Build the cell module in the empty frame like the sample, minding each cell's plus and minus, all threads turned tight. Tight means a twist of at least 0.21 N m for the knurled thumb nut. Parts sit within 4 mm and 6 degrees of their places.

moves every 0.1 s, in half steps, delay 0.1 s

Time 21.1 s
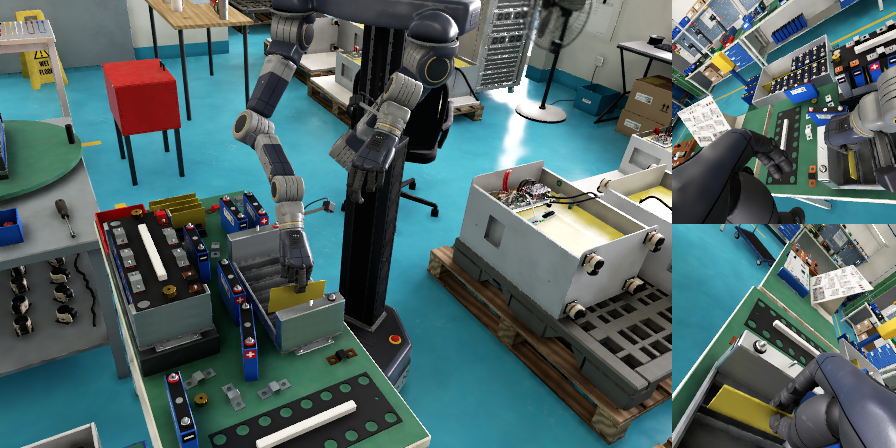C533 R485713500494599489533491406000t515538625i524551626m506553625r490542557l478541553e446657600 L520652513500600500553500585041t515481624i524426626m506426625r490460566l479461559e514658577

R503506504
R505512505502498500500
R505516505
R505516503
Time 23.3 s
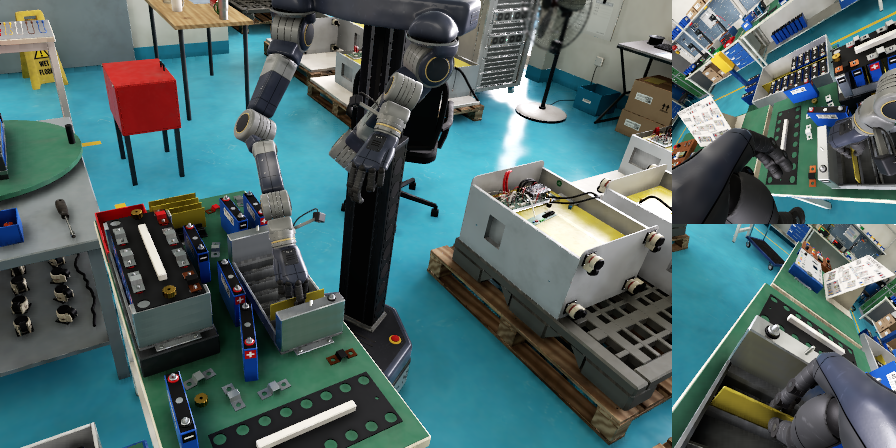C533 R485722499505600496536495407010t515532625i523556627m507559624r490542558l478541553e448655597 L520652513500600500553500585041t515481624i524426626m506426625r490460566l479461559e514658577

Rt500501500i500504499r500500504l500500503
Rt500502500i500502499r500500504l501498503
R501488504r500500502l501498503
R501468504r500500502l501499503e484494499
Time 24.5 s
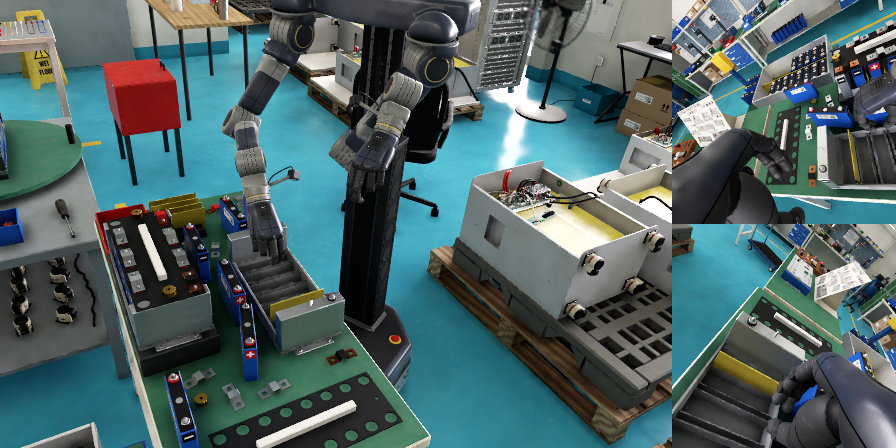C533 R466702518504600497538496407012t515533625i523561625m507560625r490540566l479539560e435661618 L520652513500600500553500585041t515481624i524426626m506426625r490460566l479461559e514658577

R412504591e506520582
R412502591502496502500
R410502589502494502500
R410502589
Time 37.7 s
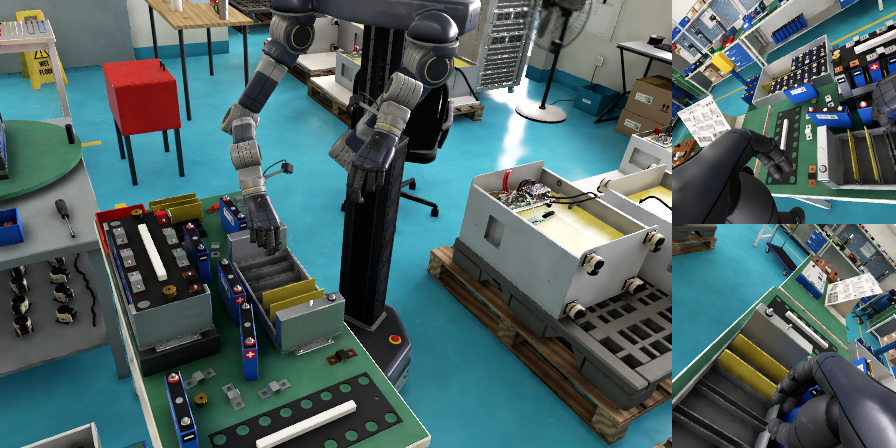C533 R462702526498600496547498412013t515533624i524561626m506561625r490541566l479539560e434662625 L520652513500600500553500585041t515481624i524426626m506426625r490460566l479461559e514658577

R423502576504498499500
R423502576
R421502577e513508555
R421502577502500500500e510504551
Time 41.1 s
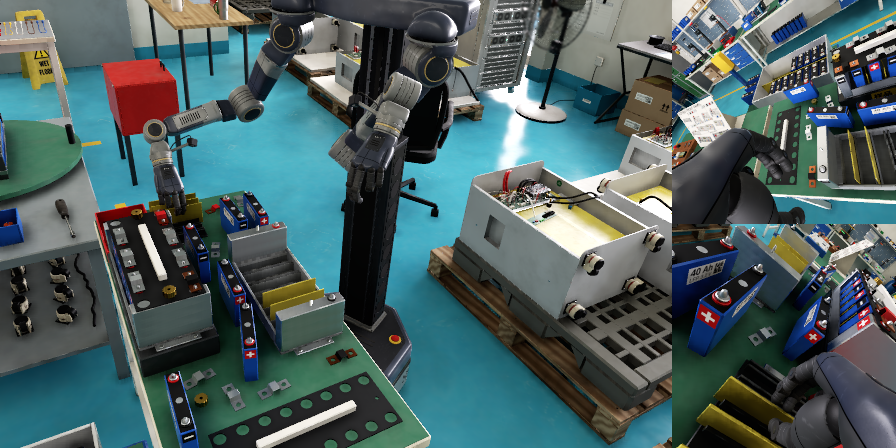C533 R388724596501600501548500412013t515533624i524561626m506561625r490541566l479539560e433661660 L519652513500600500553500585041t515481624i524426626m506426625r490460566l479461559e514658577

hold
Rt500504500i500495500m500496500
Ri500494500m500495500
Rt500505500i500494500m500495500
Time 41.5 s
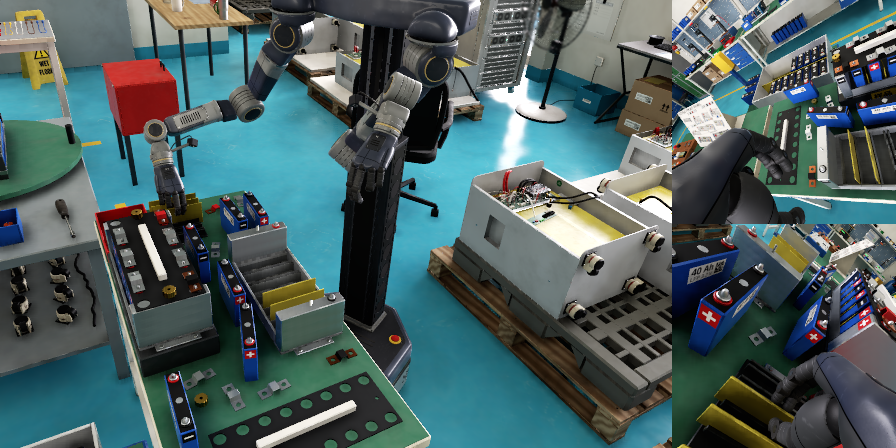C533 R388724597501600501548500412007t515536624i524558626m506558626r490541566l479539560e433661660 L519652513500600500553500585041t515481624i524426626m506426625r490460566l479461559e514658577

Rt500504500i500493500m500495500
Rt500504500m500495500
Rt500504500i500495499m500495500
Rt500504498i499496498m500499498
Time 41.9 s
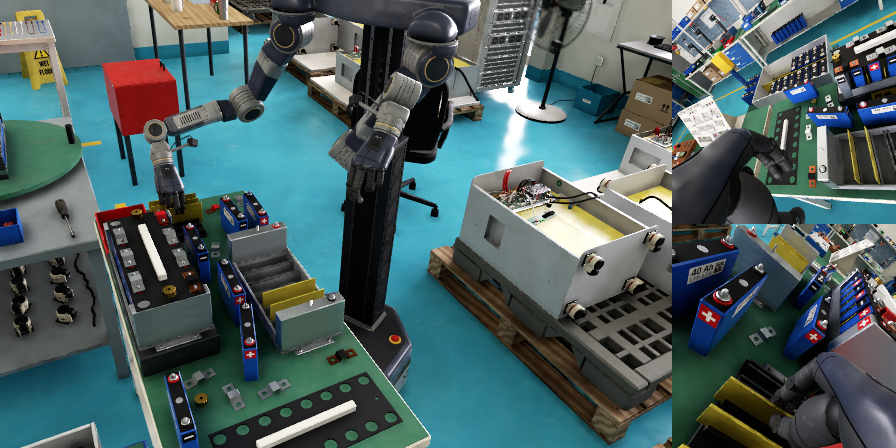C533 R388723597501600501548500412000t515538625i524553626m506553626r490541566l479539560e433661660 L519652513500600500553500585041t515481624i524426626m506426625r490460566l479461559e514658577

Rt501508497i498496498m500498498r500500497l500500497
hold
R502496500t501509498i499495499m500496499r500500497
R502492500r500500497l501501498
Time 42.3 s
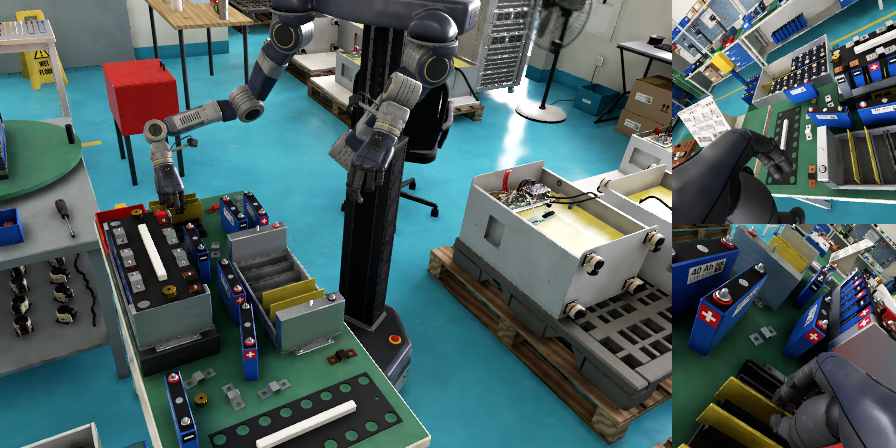C533 R387724596501600501548500412000t515539624i524553626m506554625r490540563l479539557e433661660 L519652513500600500553500585041t515481624i524426626m506426625r490460566l479461559e514658577

R502484500
R502474502i498494497r500500497l501501498
R502466502
R502462502i498495498r500501497l500500498
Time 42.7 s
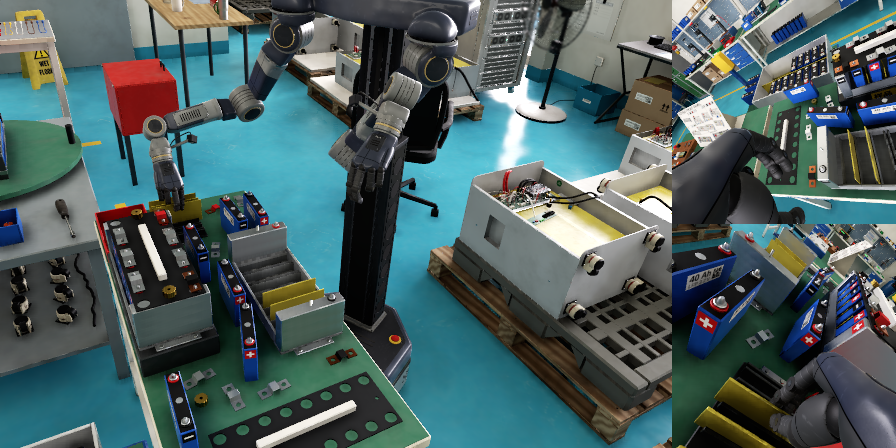C533 R387719596501600501548500412000t515539625i524552626m506553626r490541560l479540555e433661661 L519652513500600500553500585041t515481624i524426626m506426625r490460566l479461559e514658577

R502462502
R502466500
R504480499r500501499l500501499
hold
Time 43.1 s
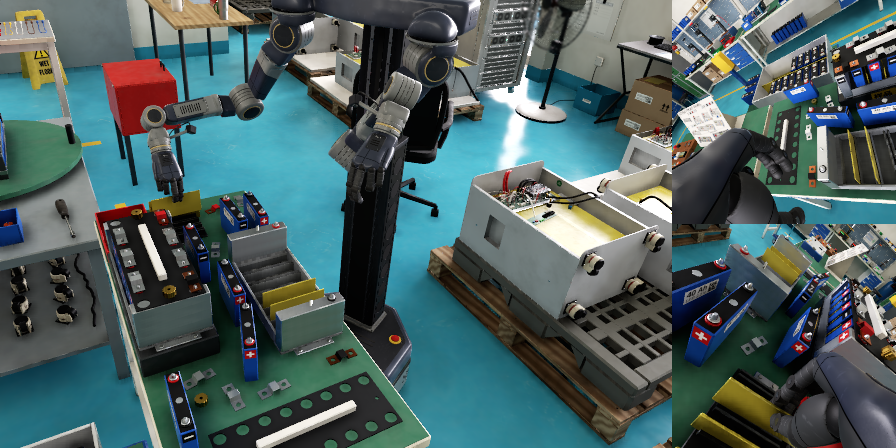C533 R387712596500600501548500412000t515539625i524553626m506553626r490541558l478541553e433661662 L519652513500600500553500585041t515481624i524426626m506426625r490460566l479461559e514658577

hold
hold
hold
R502472502e491492508
R505444497e488490513
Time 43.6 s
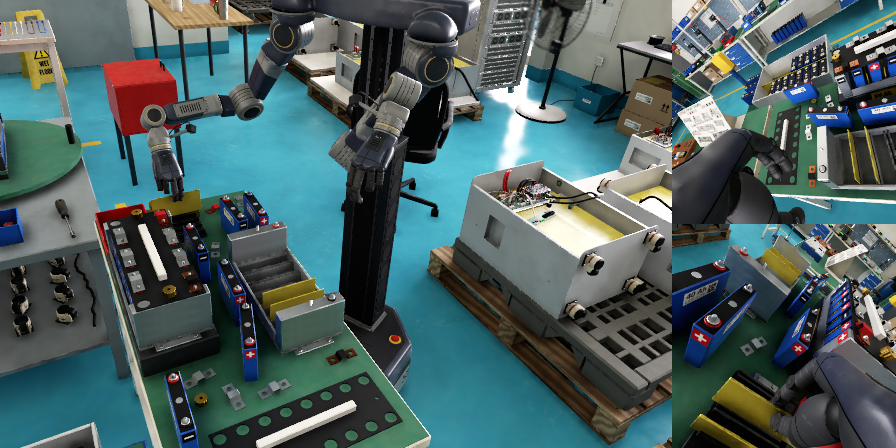C533 R388712596501600501548500412000t515539625i524553626m506553626r490542558l478541553e433661662 L519652513500600500553500585041t515481624i524426626m506426625r490460566l479461559e514658577

R521418484e491492508
R542408467498500500500e496498501
R567428446498500502500e508508490
R590456427498500502500e517518480
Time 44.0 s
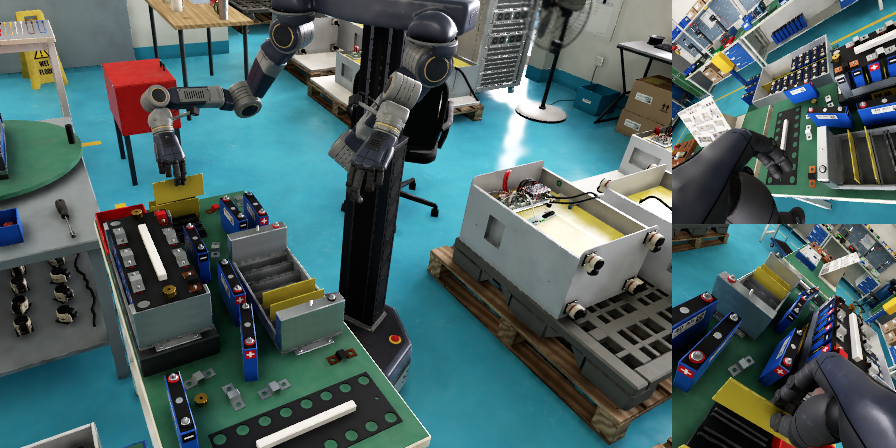C533 R396693589500600500548500412000t515539625i524553626m506553626r490542558l478541553e432660663 L519652513500600500553500585041t515481624i524426626m506426625r490460566l479461559e514658577

R598474417496500503500e521520473
R599484415496502503500e518520468
R599488415e513516465
R600490417496500503500e507512462
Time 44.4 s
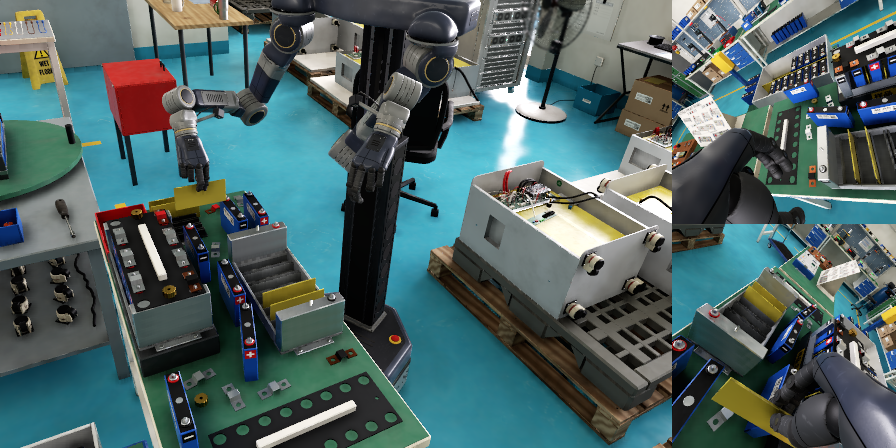C533 R417689570498600498547500412000t515539625i524553626m506553626r490542558l478541553e436664656 L519652513500600500553500585041t515481624i524426626m506426625r490460566l479461559e514658577

R600488417e500508459
R600488417496502503500e491502453
R598488417496502503500
R598488417496502503500
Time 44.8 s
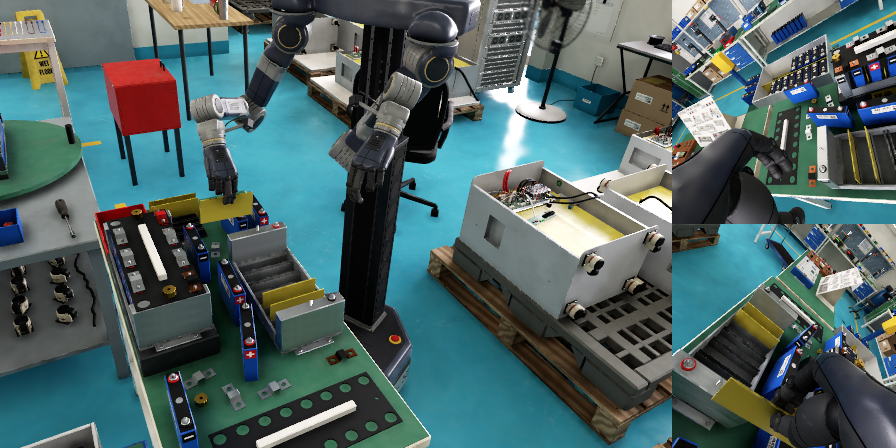C533 R437687554496600497547499412000t515539625i524553626m506553626r490542558l478541553e435665649 L519652513500600500553500585041t515481624i524426626m506426625r490460566l479461559e514658577

R598488417496502503500
R598490417497500505500
R598494417497500505500
R594508418496502503500t502509497i500496499e497478411
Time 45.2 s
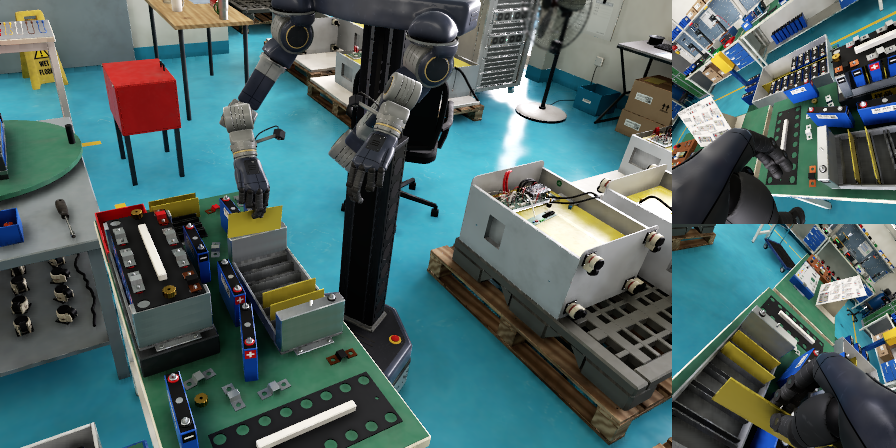C533 R458685535493600495546499411000t515539625i524553626m506553626r490542558l478541553e431662632 L519652513500600500553500585041t515481624i524426626m506426625r490460566l479461559e514658577

R578544432e514490436
R557580450496502501500e528504466
R529598474e530516496
R507600495e525518513
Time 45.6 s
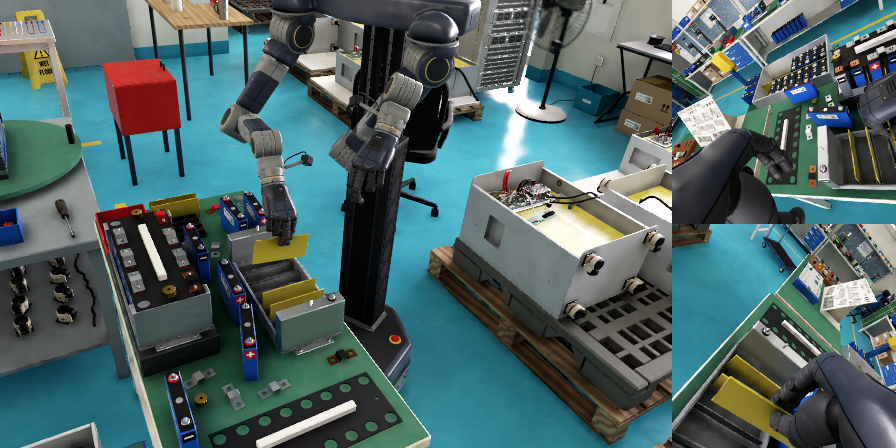C533 R474697521492600494546498411000t515539625i525553627m506553626r490542558l478541553e434660617 L520652513500600500553500585041t515481624i524426626m506426625r490460566l479461559e514658577

R496580503e517514515
R496554503e510510508
R498528502498500502500
hold
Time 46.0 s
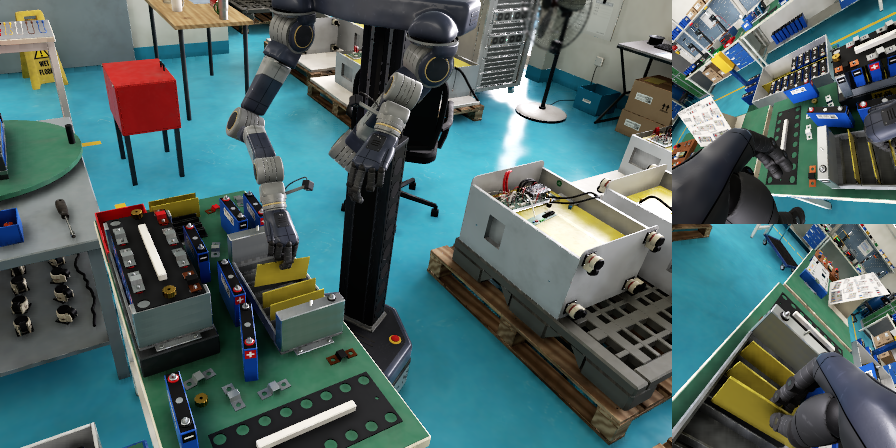C533 R474713521492599493545498411000t515539625i525553627m506553626r490542558l478541553e438663620 L520652513500600500553500585041t515481624i524426626m506426625r490460566l479461559e514658577

hold
hold
hold
hold
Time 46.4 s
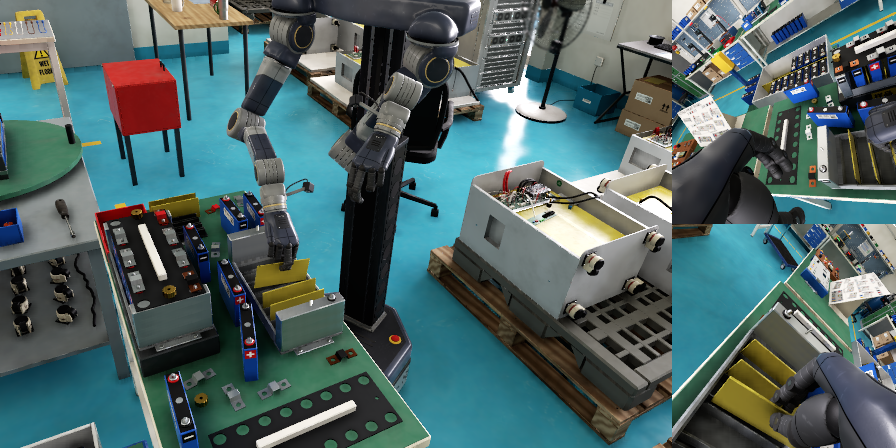C533 R474713521491599493545498411000t515539625i525553627m506553626r490542558l478541553e438663620 L520652513500600500553500585041t515481624i524426626m506426625r490460566l479461559e514658577

R498498502
hold
hold
R500500502
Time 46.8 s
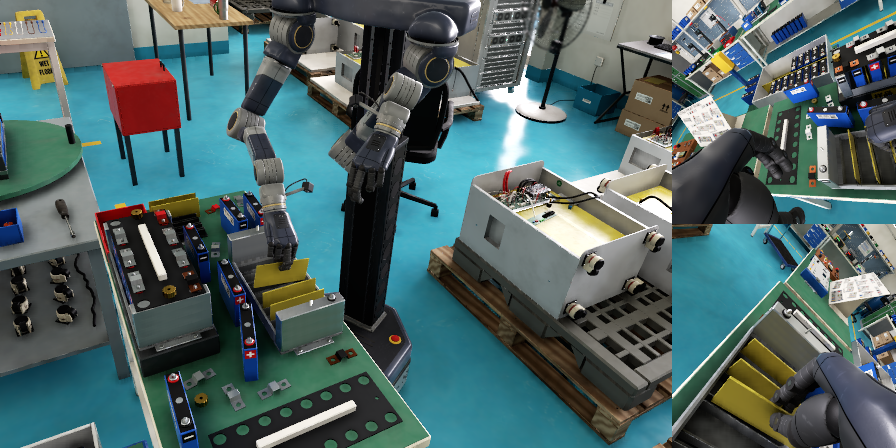C533 R474713521491599493545498411000t515539625i525553627m506553626r490542558l478541553e438663620 L520652513500600500553500585041t515481624i524426626m506426625r490460566l479461559e514658577

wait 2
R500498502497500496500
R500496502495498495500
R498496502495498495500
R500500502497498495500
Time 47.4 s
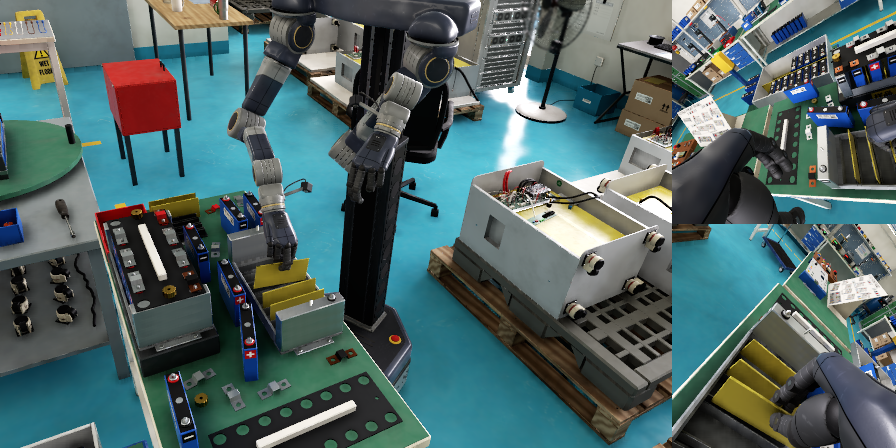C533 R474713521493599491546495411000t515539625i525553627m506553626r490542558l478541553e438664621 L520652513500600500553500585041t515481624i524426626m506426625r490460566l479461559e514658577

R502506502
R503512504
R505516505
R505520505
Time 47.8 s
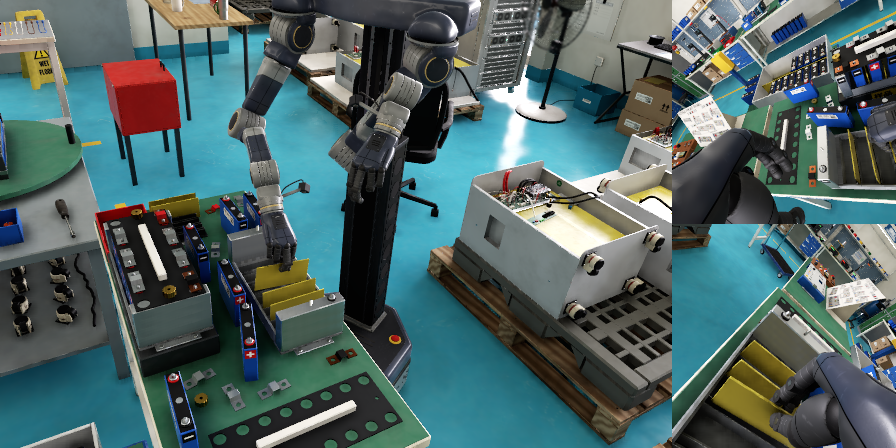C533 R474715521496599490547493412000t515539625i525553627m506553626r490542558l478541553e439665622 L520652513500600500553500585041t515481624i524426626m506426625r490460566l479461559e514658577

R505518503500500498500
R500516502501500496500i498495498
R496516499503500493500
R493516495504500489500
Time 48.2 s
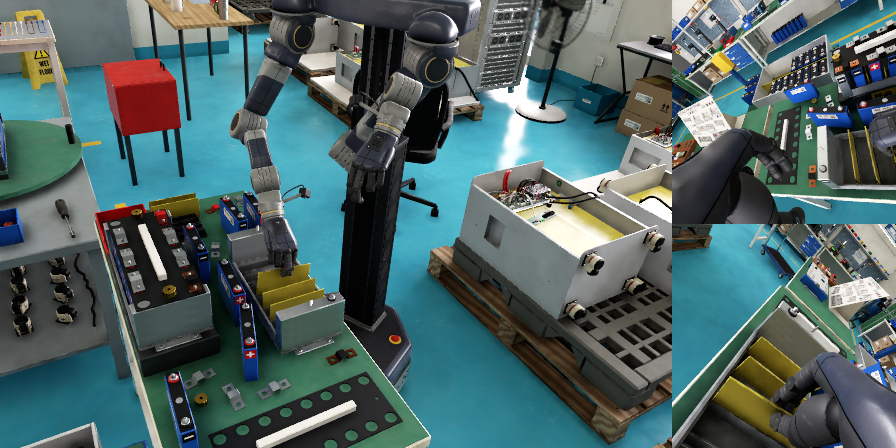C533 R475719522498600490546493412000t515539625i525553626m506553626r490542558l478541553e439665623 L520652513500600500553500585041t515481624i524426626m506426625r490460566l479461559e514658577

R493516497506500489500
R494512499504500491500
hold
hold
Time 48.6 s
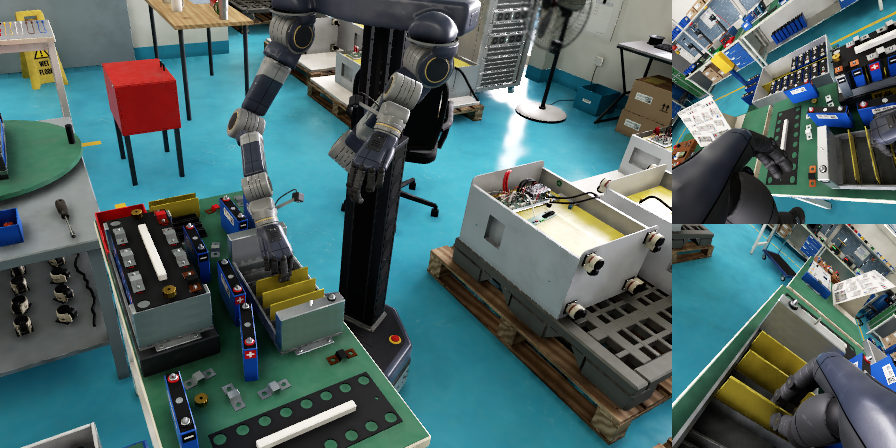C533 R473723521505600494546492412000t515539625i524553626m506553626r490542558l478541553e438664620 L520652513500600500553500585041t515481624i524426626m506426625r490460566l479461559e514658577

R500498502
hold
Rt501507498i499496499m500497498
Rt500502499i500499499m500499499
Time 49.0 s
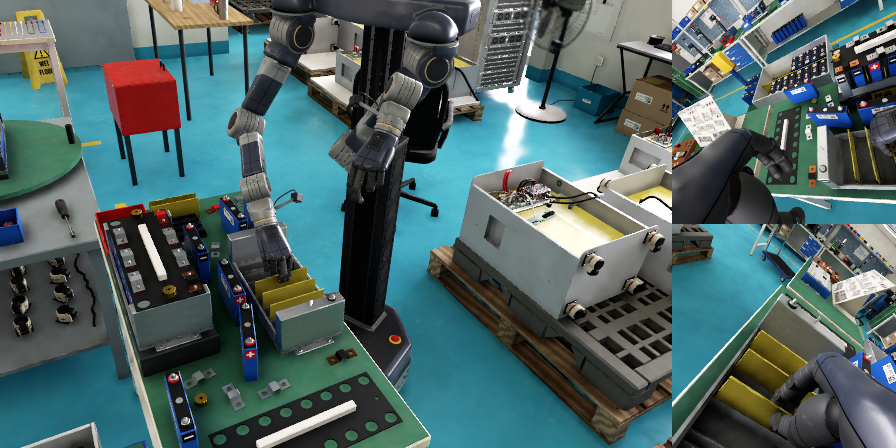C533 R473722521505600494546492411000t515539625i524553626m506553626r490542558l478541553e438664620 L520652513500600500553500585041t515481624i524426626m506426625r490460566l479461559e514658577

Rt500499500i500501500m500501500
Rt500498500i500502500m500502500
Rt500497500i500503500m500503500
Rt500496500i499504500m500504500
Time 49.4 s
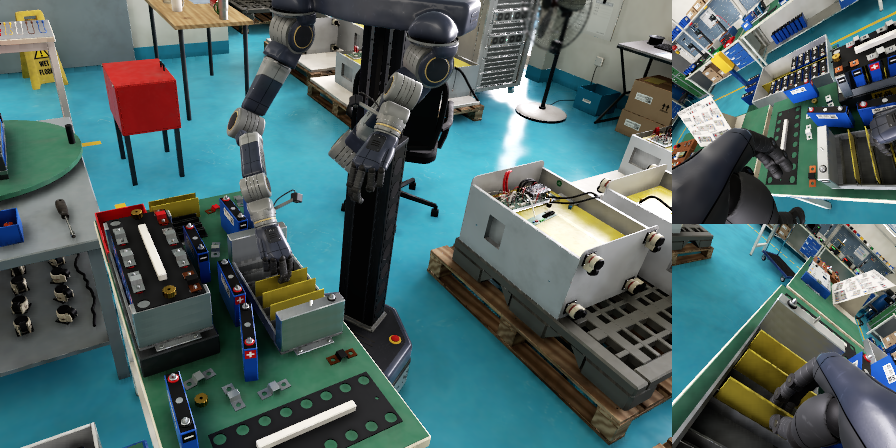C533 R473722521505600494546492411003t515537625i524555626m506556626r490542558l478541553e438664620 L520652513500600500553500585041t515481624i524426626m506426625r490460566l479461559e514658577

Rt500495500i499507500m500506500r500500502l500498502
Rt500497500l500498504
Ri500503499r500498506l500500503
Rl500500503
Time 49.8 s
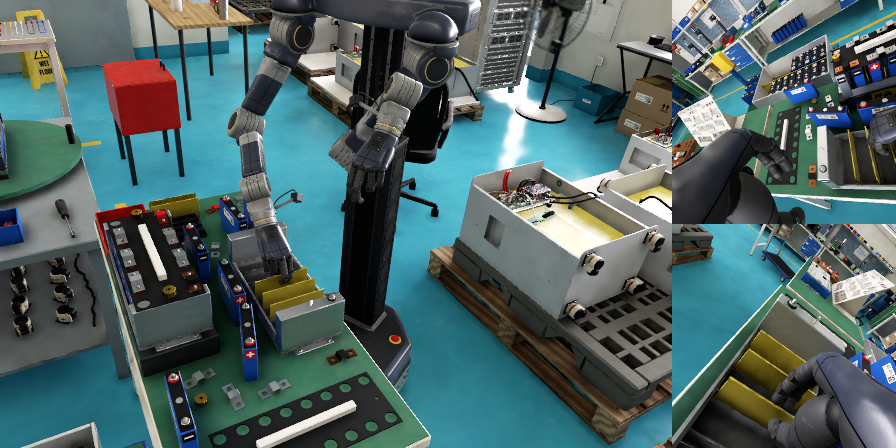C533 R473722521505600494546492411013t515533625i523561626m506561626r490541561l478540556e438664620 L520652513500600500553500585041t515481624i524426626m506426625r490460566l479461559e514658577

R502496502r500499505l500500503
R500478502m500499500r500500502l500500502
R499454504r500500502
R487428515l501500501e480492512
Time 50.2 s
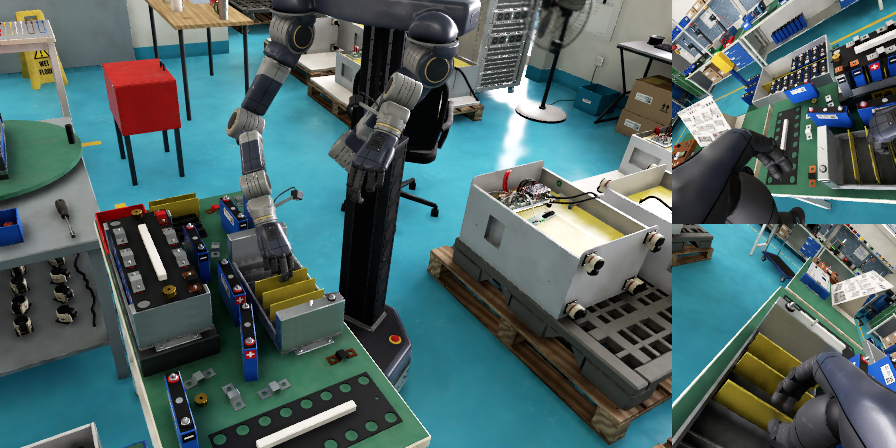C533 R473717521505600494546492411013t515533625i524561625m506561626r490540565l478540558e437663621 L520652513500600500553500585041t515481624i524426626m506426625r490460566l479461559e514658577

R469416531502500500500
R442436556502500502500
R420464579502498502500l500499501
R410488589502498502500
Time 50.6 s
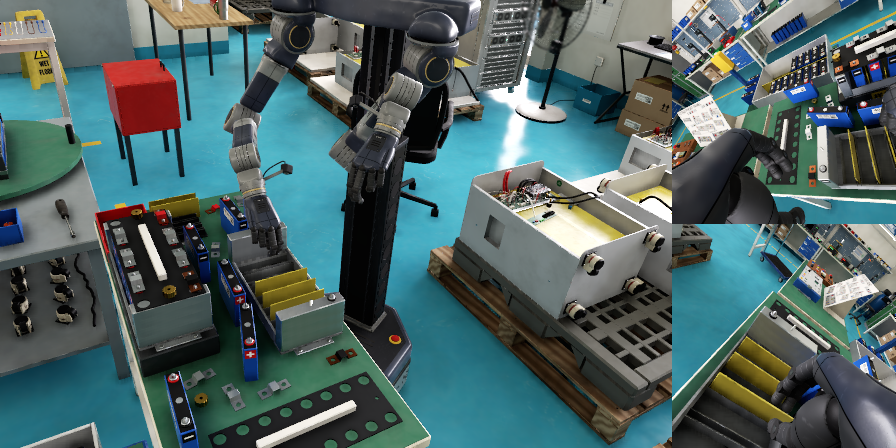C533 R461704532505600494546493411013t515533625i524561625m506561626r490540566l479540559e435664633 L520652513500600500553500585041t515481624i524426626m506426625r490460566l479461559e514658577

R408502590e513512577
R408506590504498501500e514506569
R408508590e514502560
R408508590e513500555
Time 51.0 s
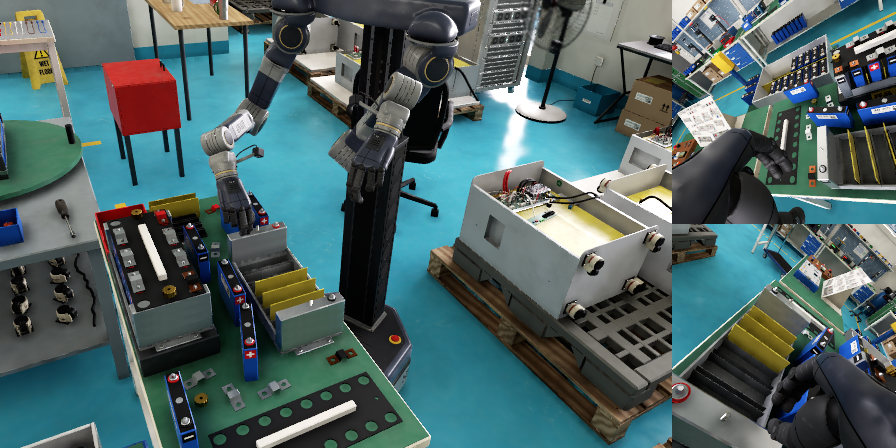C533 R440705551504600496546495412013t515533625i524561625m506560626r490540566l478539560e439667649 L520652513500600500553500585041t515481624i524426626m506426625r490460566l479461559e514658577

R408508590502498502500e507496547
R408506590505498503500e498490541
R406506590e489486537
R406506590502500502500e485484536
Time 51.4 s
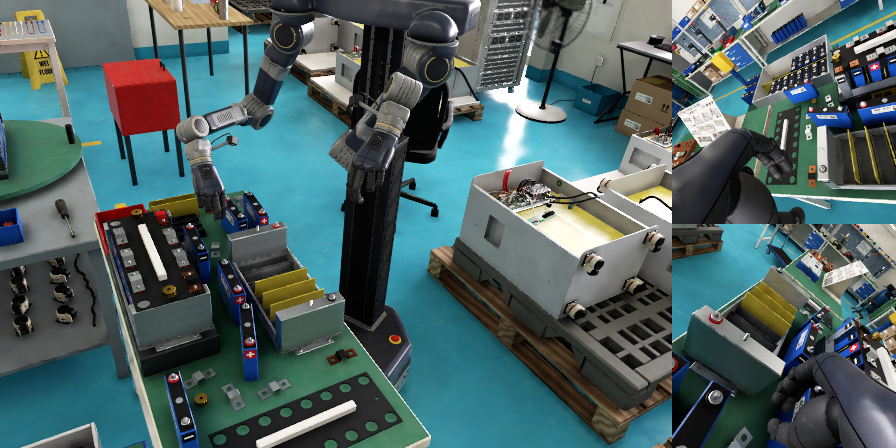C533 R421706568502600497547496412013t515533625i524561625m506560626r490540566l478539560e441666657 L520652513500600500553500585041t515481624i524426626m506426625r490460566l479461559e514658577

R408508590502500502500e478480533
R409506587e471476528
R409506585502500502500e466472525
R411510585505498503500
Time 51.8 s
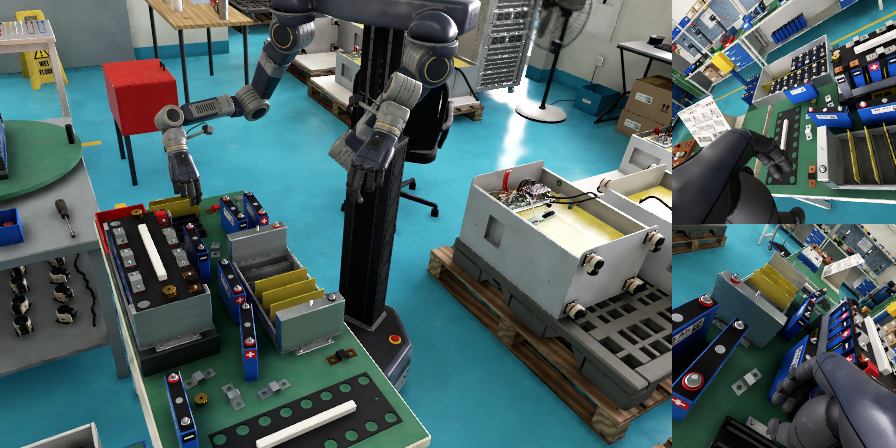C533 R397708590502600498547498412013t515533625i524561625m506560626r490540566l478539560e435660666 L519652513500600500553500585041t515481624i524426626m506426625r490460566l479461559e514658577

R420514579
R445522554
R471528530
R488518513
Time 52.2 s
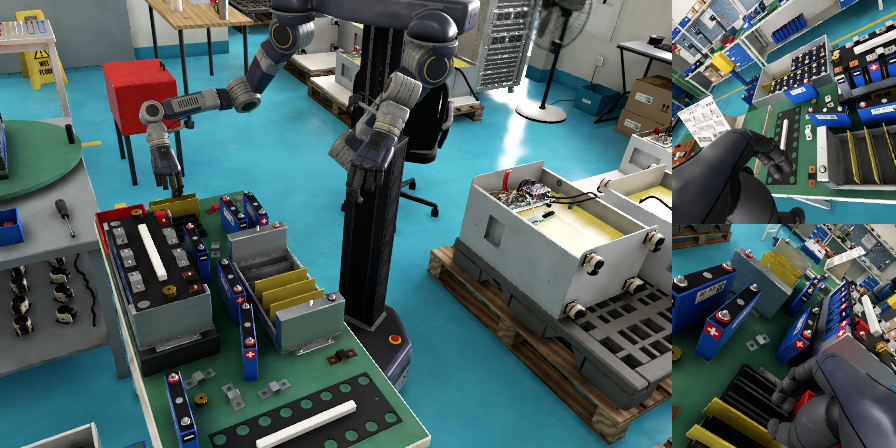C533 R384713603501600500548499412013t515533625i524561625m506560626r490540566l478539560e430657668 L519652513500600500553500585041t515481624i524426626m506426625r490460566l479461559e514658577

hold
hold
R504498501
R504504501
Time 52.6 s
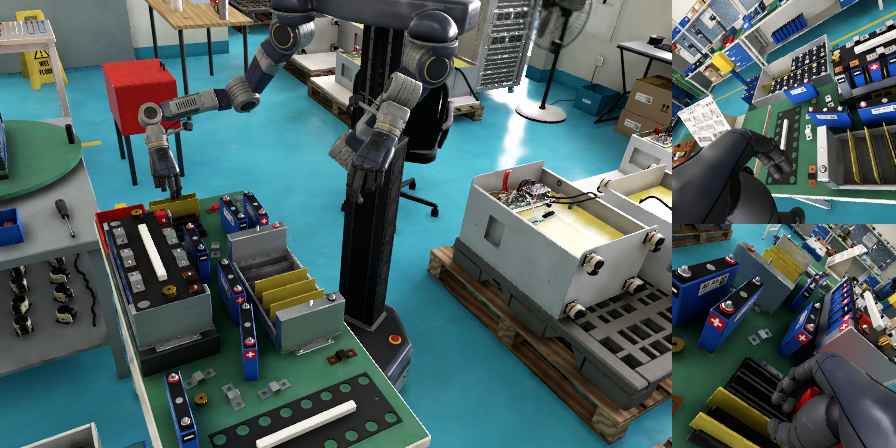C533 R383713603501600500548500412013t515533625i524561625m506560626r490540566l478539560e429656667 L519652513500600500553500585041t515481624i524426626m506426625r490460566l479461559e514658577

R504522501
R504540499500500502500
R504542499
R504534501500502502500
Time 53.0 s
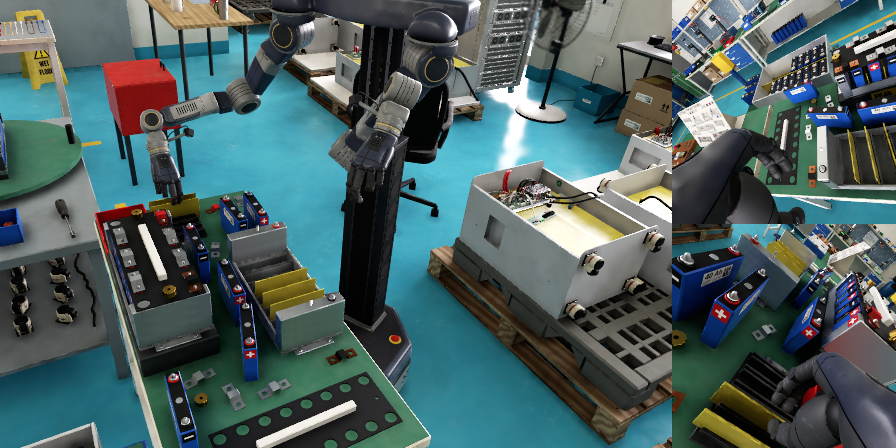C533 R384721603500600500548500412013t515533625i524561625m506560626r490540566l478539560e430658666 L519652513500600500553500585041t515481624i524426626m506426625r490460566l479461559e514658577

R502518502
R502504502
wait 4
R504498499
hold
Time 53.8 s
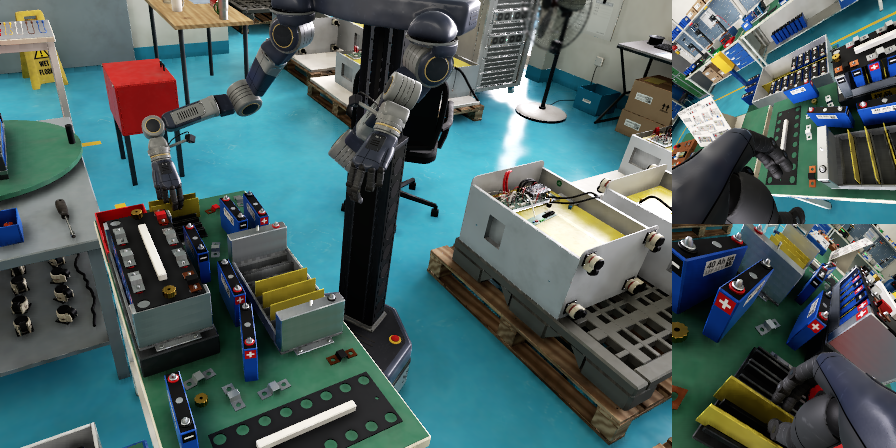C533 R384723603500600500547500412013t515533625i524561625m506560626r490540566l478539560e431658665 L519652513500600500553500585041t515481624i524426626m506426625r490460566l479461559e514658577

R504498499
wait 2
Rt500505500i500496500m500495500
Rt500506500i500495500m500494500
Ri500495500m500494499
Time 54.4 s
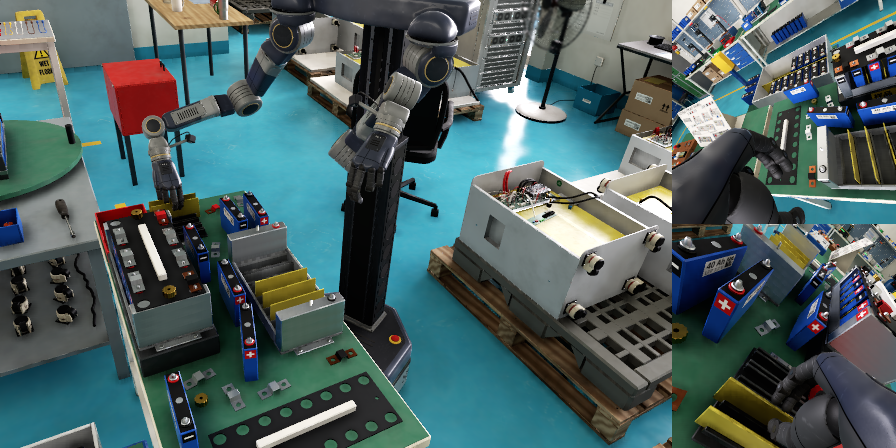C533 R384723603500600500547500412009t515535625i524559625m506558626r490540566l478539560e431659665 L519652513500600500553500585041t515481624i524426626m506426625r490460566l479461559e514658577

Rt500506499i500495500m500494499
Rt500506500i500495500
R502496502t500501500i500495500m500499500
R502494502t500504498i499499499m499498498
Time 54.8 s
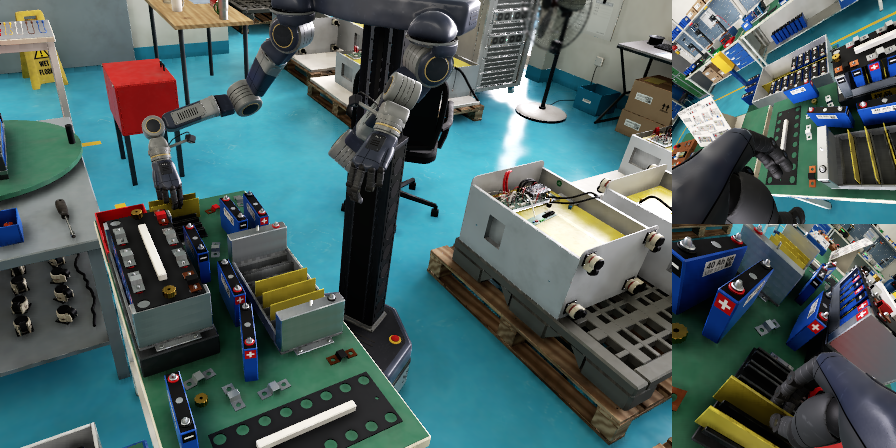C533 R384723603500600500547500412000t515539625i524554626m507554626r490540566l478539560e431659665 L519652513500600500553500585041t515481624i524426626m506426625r490460566l479461559e514658577

R502486502t501508496i499498498m499496497r500500497l501500497e495494507
R502474500
R502466502t501509498i499497499m500495499r500500497
R504462501r500500497l501500497
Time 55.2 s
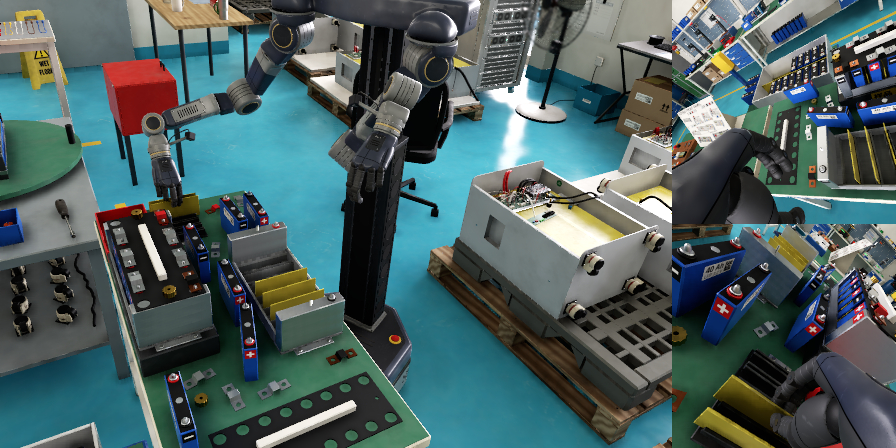C533 R384720603500600500547500412000t515539624i524554625m506554625r490540564l479539557e431658667 L519652513500600500553500585041t515481624i524426626m506426625r490460566l479461559e514658577

R504462499r500500497
R502466500i499496499r500500497
R502480502t500508497r500501497l500501498
R502492502
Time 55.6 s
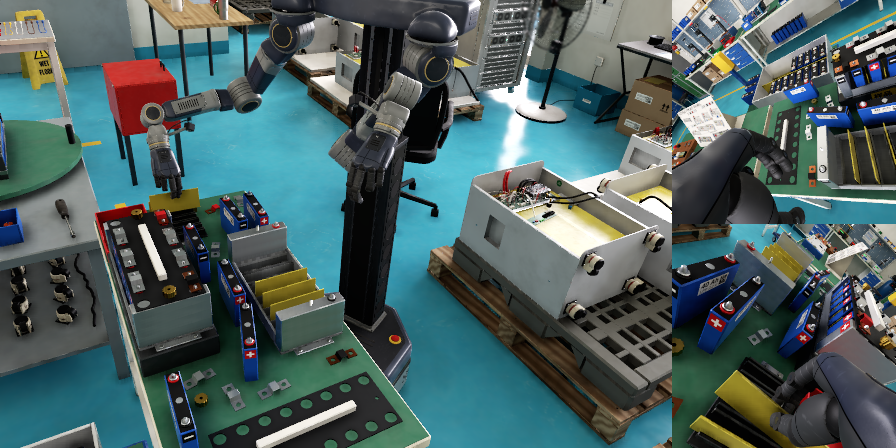C533 R384713603500600500547501412000t515540625i523555626m506553626r490540561l479539555e431657668 L519652513500600500553500585041t515481624i524426626m506426625r490460566l479461559e514658577

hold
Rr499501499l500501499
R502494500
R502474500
